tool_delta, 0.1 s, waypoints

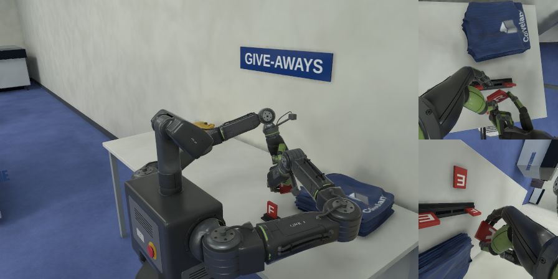R 272 626 1182, 51 63 59, -86 38 33, 45, tips 15 18 124, 23 78 125, 6 78 125, -10 43 56, -22 42 51. L 280 579 1245, -2 67 -75, -51 -65 -56, 37, tips 15 -21 125, 23 -73 126, 6 -73 125, -10 -41 66, -21 -40 59. Base. Camera 828, -1 34 94, 100 3 0

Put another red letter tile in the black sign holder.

R500499501500502500486t501522495i499489499m499489497r500500500l501499500 L500500533501503500495t501496499i500502500m500502499r500500500l500500500
